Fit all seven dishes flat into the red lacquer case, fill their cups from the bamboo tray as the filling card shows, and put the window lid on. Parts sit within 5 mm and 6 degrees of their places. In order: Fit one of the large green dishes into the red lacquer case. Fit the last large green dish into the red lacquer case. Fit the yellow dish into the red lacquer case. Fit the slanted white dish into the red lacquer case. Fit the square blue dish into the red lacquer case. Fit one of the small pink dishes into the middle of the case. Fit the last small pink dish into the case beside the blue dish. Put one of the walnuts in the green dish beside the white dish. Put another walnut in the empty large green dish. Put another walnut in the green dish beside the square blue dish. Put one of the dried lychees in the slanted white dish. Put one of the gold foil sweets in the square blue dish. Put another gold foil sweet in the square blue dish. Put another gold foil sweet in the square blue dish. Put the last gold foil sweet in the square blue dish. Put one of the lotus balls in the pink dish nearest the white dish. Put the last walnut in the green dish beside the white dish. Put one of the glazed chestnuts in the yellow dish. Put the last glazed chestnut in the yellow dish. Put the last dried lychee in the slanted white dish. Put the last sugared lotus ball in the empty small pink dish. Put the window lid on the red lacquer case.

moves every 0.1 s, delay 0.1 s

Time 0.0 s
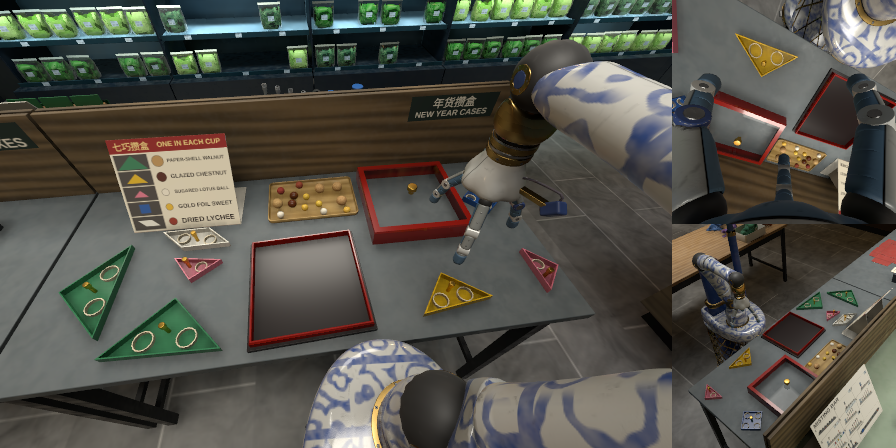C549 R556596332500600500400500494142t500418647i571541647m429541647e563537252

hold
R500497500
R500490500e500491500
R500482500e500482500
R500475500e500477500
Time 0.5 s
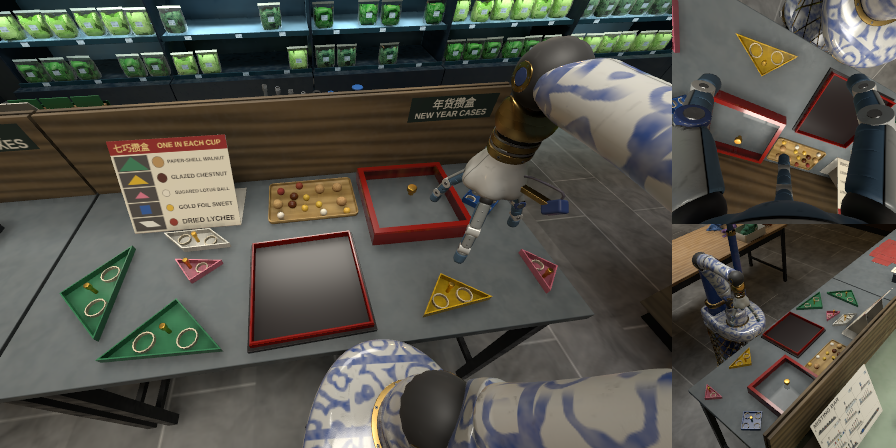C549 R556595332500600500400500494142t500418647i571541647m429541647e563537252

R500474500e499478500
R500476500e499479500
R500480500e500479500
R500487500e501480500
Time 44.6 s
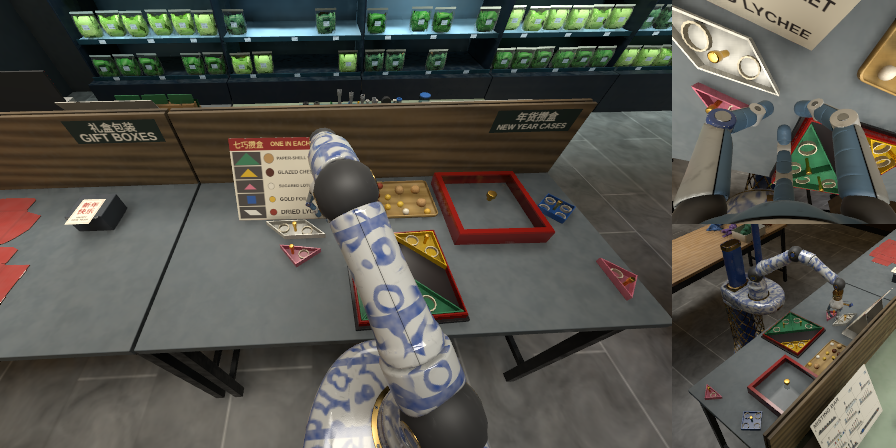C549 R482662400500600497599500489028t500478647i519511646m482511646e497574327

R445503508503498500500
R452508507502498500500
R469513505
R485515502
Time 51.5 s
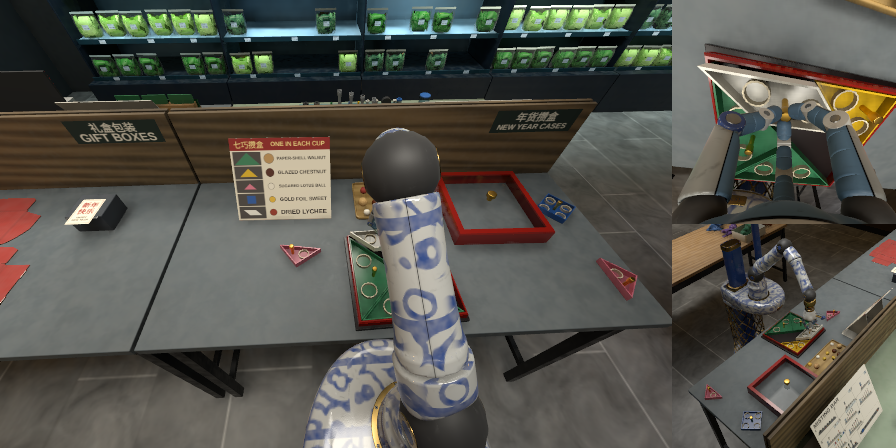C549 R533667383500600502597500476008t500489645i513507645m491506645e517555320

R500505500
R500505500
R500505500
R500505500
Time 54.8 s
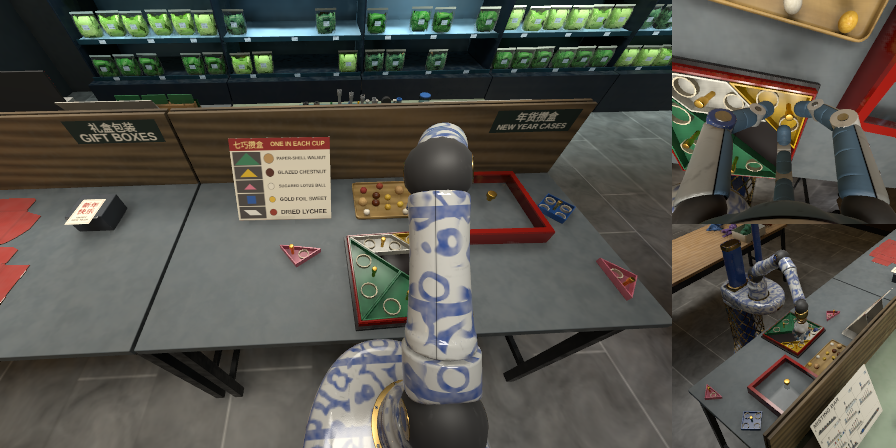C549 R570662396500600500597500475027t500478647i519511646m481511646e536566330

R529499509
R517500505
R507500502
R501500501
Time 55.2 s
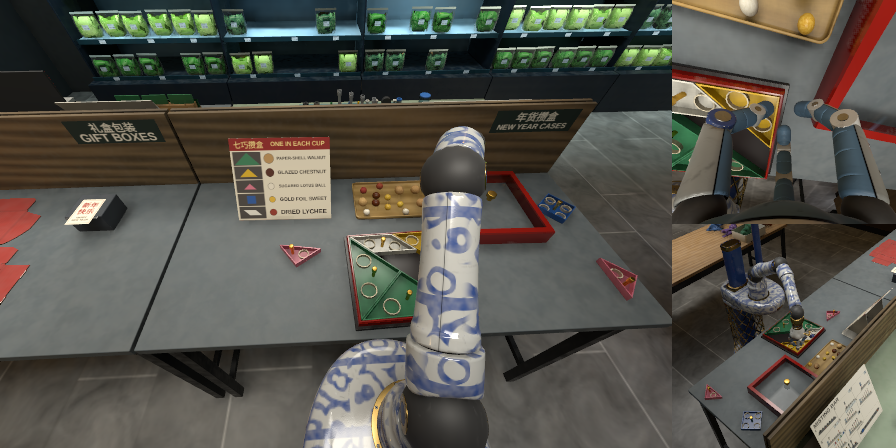C549 R578662399500600500597500475027t500478647i519511646m481511646e541570333

hold
hold
hold
B500497500
B499488500
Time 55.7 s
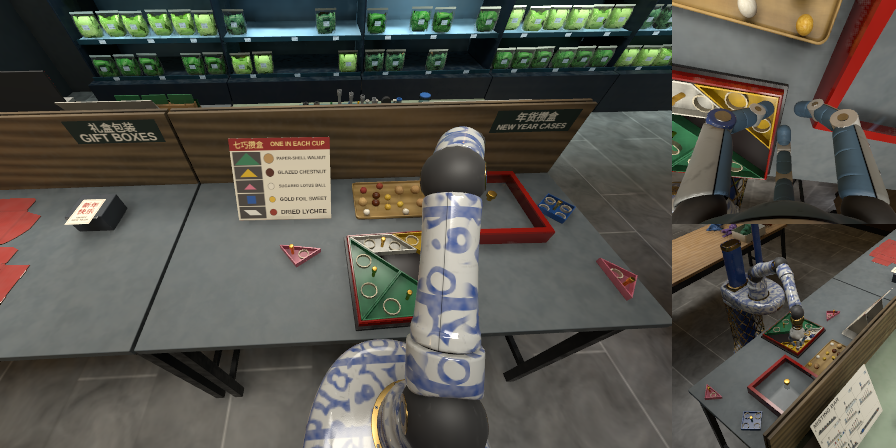C549 R578661399500600500597500475027t500478647i519511646m481511646e542569333

B497475500
B496465500
B496458500
B496458500
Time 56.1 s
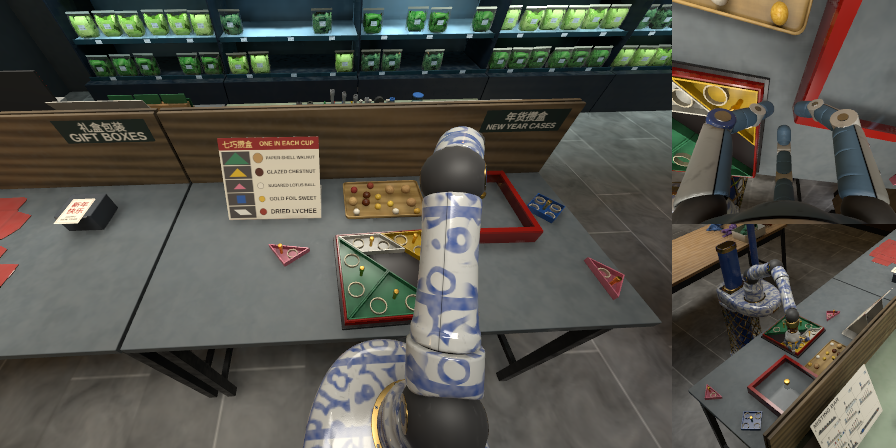C549 R578661399500600500597500475027t500478647i519511646m481511646e541569333

B496461501
B497469501
B498481500
B500491499
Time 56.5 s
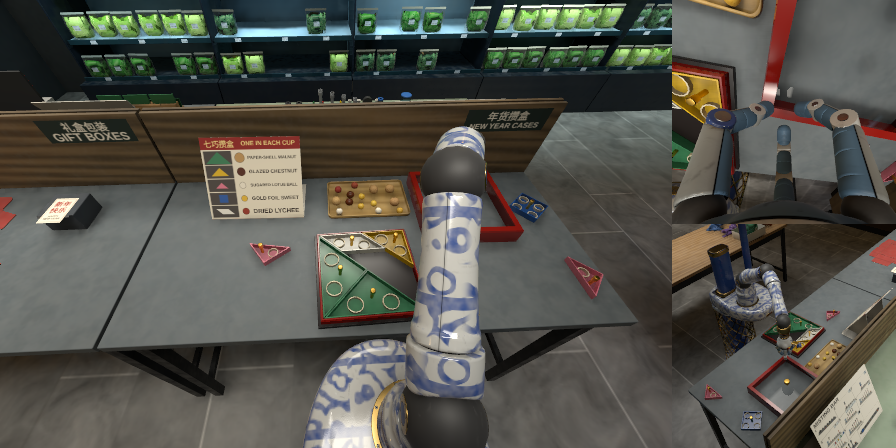C549 R578662399500600500597500475027t500478647i519511646m481511646e540570333

B503489500
B506479500
B508467500
B511458500
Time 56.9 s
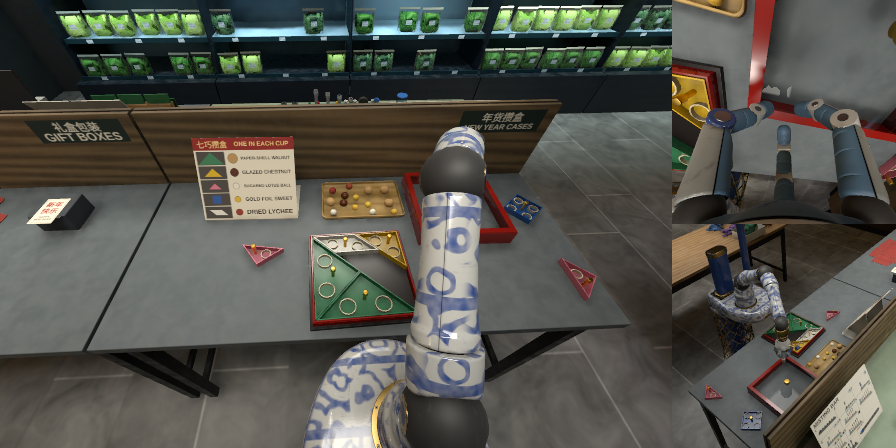C549 R578662399500600500597500475027t500478647i519511646m481511646e541569333

B513449500
B515443500
B516437500
B517434499
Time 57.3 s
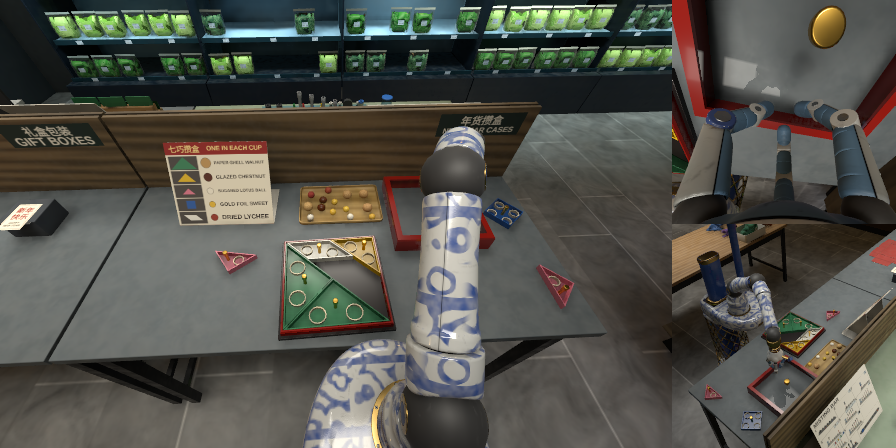C549 R578661399500600500597500475027t500478647i519511646m481511646e541569333

B517434499
B516436500
B516438500
B514444500
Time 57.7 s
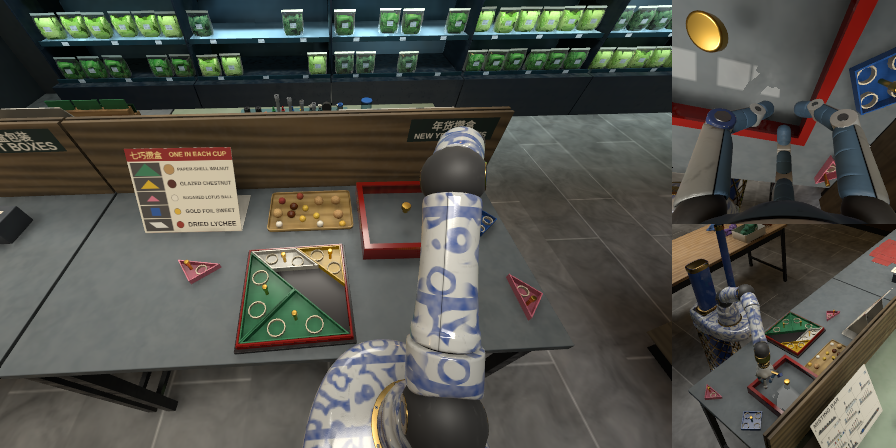C549 R578662399500600500597500475027t500478647i519511646m481511646e541569333

B512452500
B510461500
B507473499
B504484500
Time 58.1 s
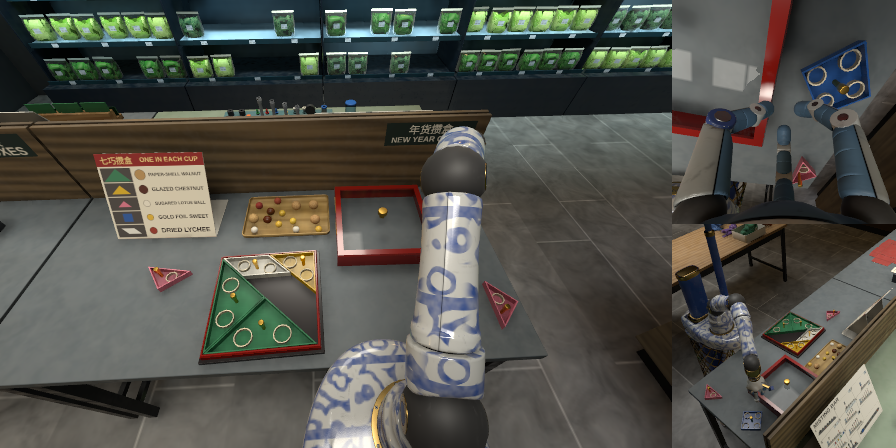C549 R578662399500600500597500475027t500478647i519511646m481511646e541569332

hold
hold
hold
hold
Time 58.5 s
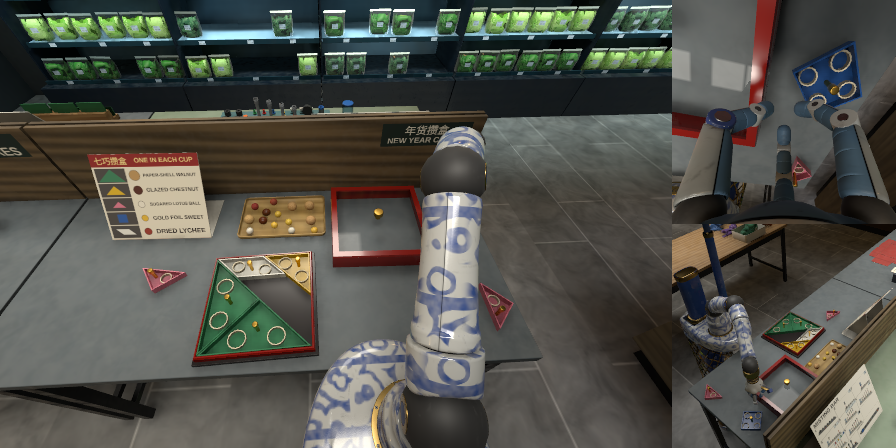C549 R578662399500600500597500475027t500478647i519511646m481511646e541569333

R506500502
R513500506
R524500510
R532501514
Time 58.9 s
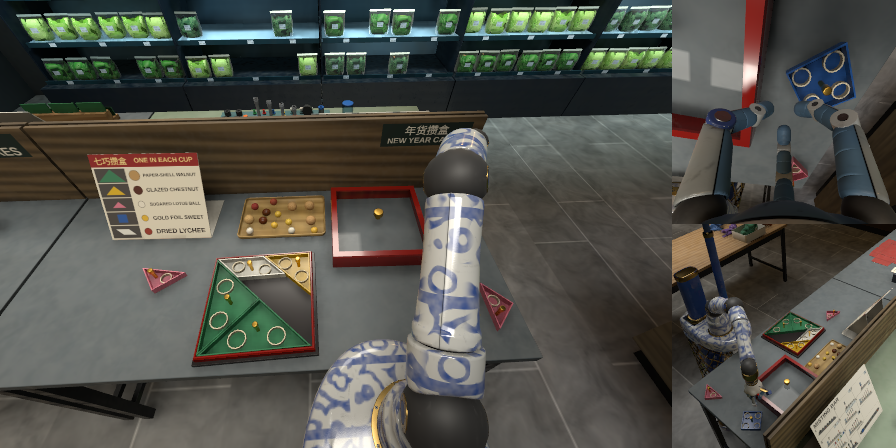C549 R583662401500600500597500475027t500478647i519511646m481511646e545573334

R536506515
R534511514
R522514509500499500500
R510514504
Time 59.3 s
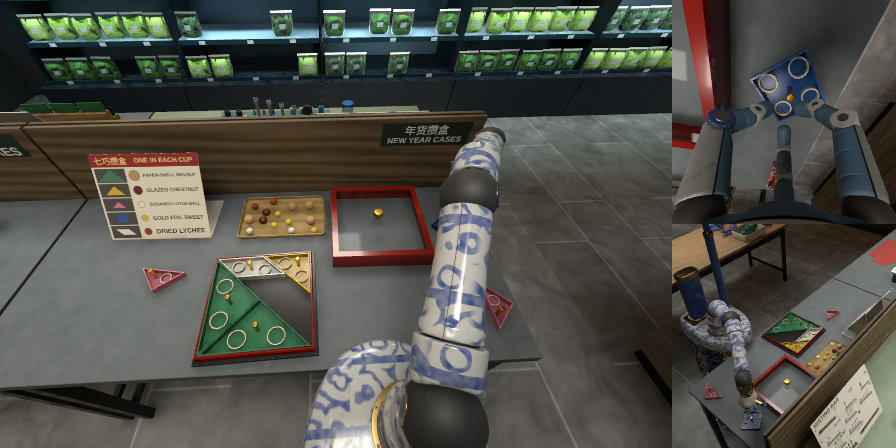C549 R596665407500600499597500475027t500478647i519511646m481511646e556587338

R502509502
hold
hold
hold
hold
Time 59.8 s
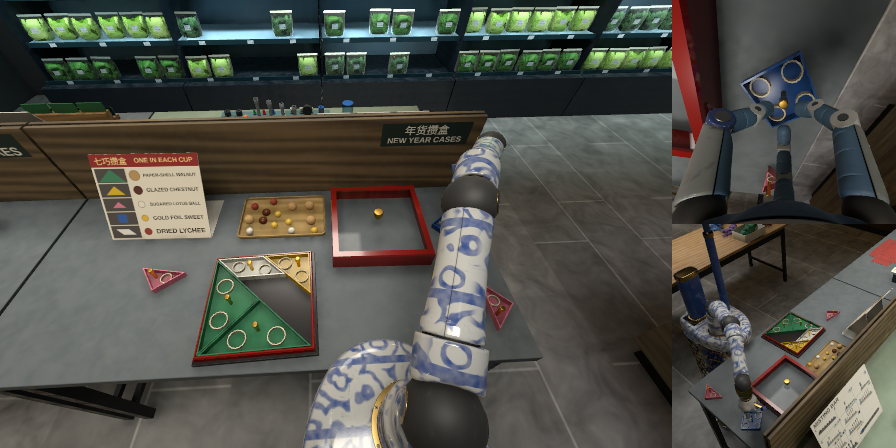C549 R597668407500600500597500476027t500478647i519511646m481511646e557588339

R500505499
R500511498
R500516498500501500500
R500518499
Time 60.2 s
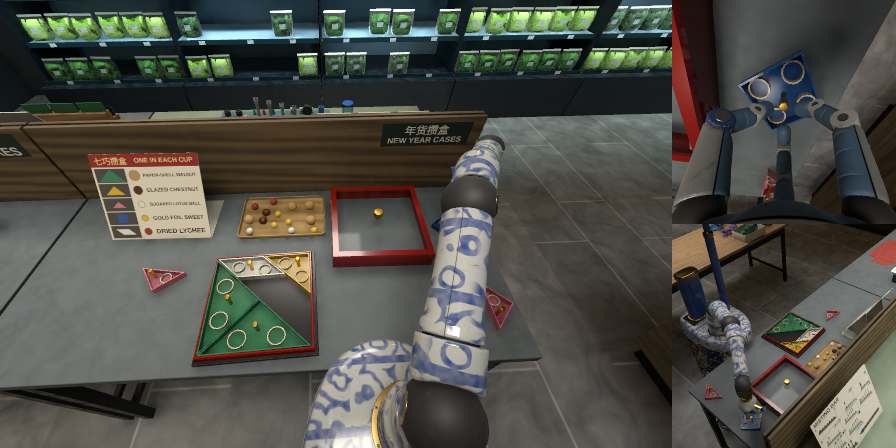C549 R597672407500600500597500475027t500478647i519511646m481511646e556589339

R501516499
R501512500
R500506500
hold
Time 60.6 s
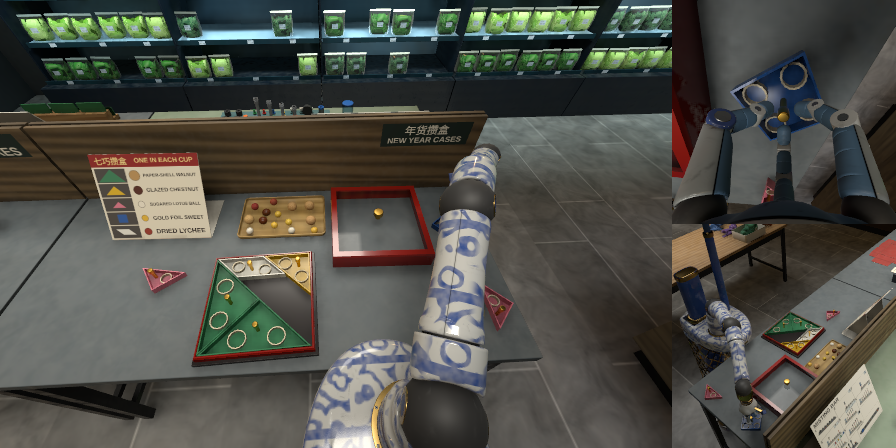C549 R597677406500600500597500475027t500478647i519511646m481511646e557592340

hold
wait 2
Rt500505500i496497500m504498500
Rt500510500i491495500m509495500
Rt500503499i497498499m503498499
